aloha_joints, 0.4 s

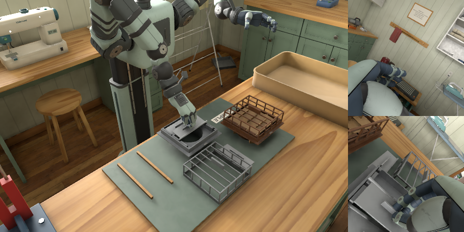R joints 149 18 15 133 25 22 11, 466 -207 98, 6 9 -99, 98 -21 4, 0, tips 13 33 104, 20 44 105, 5 45 104, -8 36 47. L joints 148 45 54 139 49 53 69, 513 127 352, 70 -71 -12, -71 -70 -5, 81, tips 13 10 103, 18 -89 104, 3 -89 105, -11 -90 102. Torso joints 721. Base. Camera 928 -780 705, -54 58 -61, 75 66 -3
[2.589, 0.783, 0.938, 2.431, 0.859, 0.933, 1.206, 1.00, 0.013, 0.010, 0.103, 0.018, -0.089, 0.104, 0.003, -0.089, 0.105, -0.011, -0.090, 0.102, 2.603, 0.317, 0.258, 2.323, 0.434, 0.383, 0.186, 0.00, 0.013, 0.033, 0.104, 0.020, 0.044, 0.105, 0.005, 0.045, 0.104, -0.008, 0.036, 0.047, 0.721, 0.000, 0.000, 0.000]

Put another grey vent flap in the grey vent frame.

[2.590, 0.784, 0.938, 2.432, 0.859, 0.933, 1.206, 1.00, 0.013, 0.010, 0.103, 0.018, -0.089, 0.104, 0.003, -0.089, 0.105, -0.011, -0.090, 0.102, 2.574, 0.311, 0.255, 2.323, 0.439, 0.416, 0.185, 0.00, 0.015, 0.043, 0.100, 0.019, 0.039, 0.103, 0.005, 0.042, 0.103, -0.008, 0.036, 0.047, 0.721, 0.000, 0.000, 0.000]
